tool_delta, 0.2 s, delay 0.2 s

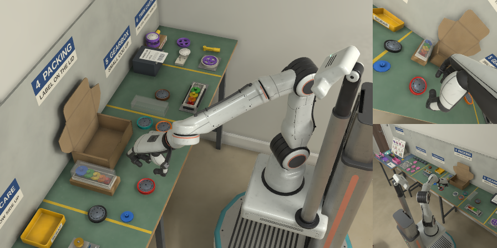R -153 1325 1043, -4 100 2, -89 -5 45, 28, tips 24 32 155, 24 101 157, 9 62 105, -14 57 94, -31 56 84. Base. Camera 1380, -1 72 69, 100 1 0

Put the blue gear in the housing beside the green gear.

R603489512501501502501t500500500i500500500m500500500r500500500l501500499 B500500500
